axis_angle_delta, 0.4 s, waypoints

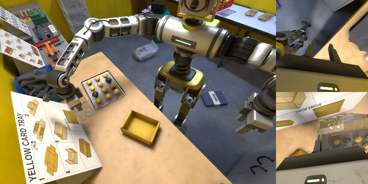R 581 -286 124, 0 0 -100, -30 -95 0, 2. L 287 341 212, 0 0 -100, 99 16 0, 44. Base. Camera 669 180 689, -47 -40 -79, -60 80 -4

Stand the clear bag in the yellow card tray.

right position: 0.0 0.1 7.7; gripper: 0.0
